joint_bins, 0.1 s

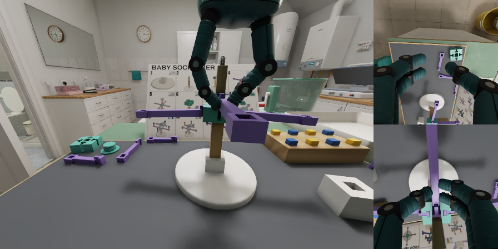R joints 102 50 -67 113 104 -92 4, 376 -52 185, -4 6 -100, 13 99 5, 6, tips 0 -13 144, 12 11 146, -12 10 146. L joints 118 91 -83 95 -67 104 31, 430 379 312, 0 0 -100, 100 0 0, 28, tips 0 23 145, 12 -22 147, -12 -22 146. Torso joints 469. Base. Head 0 20. Camera 201 0 210, 94 0 -34, 0 -100 0

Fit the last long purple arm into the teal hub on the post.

127 128 128 129 127 128 128 0 128 128 128 128 128 128 128 128 128 128 128 128 128 128 128 128 55 128 128 128 128 128 128 128 128 128 128 128 128 128 128 128
